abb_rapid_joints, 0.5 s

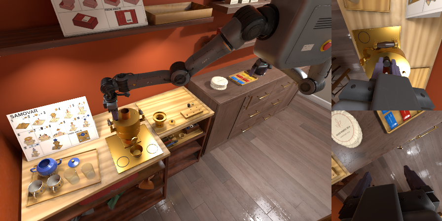R joints -15 6 -5 120 25 -96 -15, 368 -270 1067, 16 -1 -99, -7 -100 0, 94. L joints 15 39 70 43 14 -85 0, 194 827 1037, 0 -1 -100, 100 -3 0, 22. Torso joints 701. Base. Camera -566 763 1732, 71 -22 -67, -28 -96 3
T_ROB_R: MoveAbsJ [-14.9,5.8,-4.9,120.2,25.5,-96.5,-14.7], vmax, fine, tool0;
T_ROB_R: g_MoveTo 94.0;
T_ROB_L: MoveAbsJ [15.0,39.3,69.5,42.8,14.3,-85.0,-0.4], vmax, fine, tool0;
T_ROB_L: g_MoveTo 22.3;
Set_torso [701.4];
Set_base [0.0,0.0,0.0];

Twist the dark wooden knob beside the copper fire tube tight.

T_ROB_L: MoveAbsJ [15.0,39.2,69.7,42.8,14.3,-84.8,-0.5], vmax, fine, tool0;
T_ROB_L: g_MoveTo 37.2;
Set_base [0.0,-0.1,0.0];
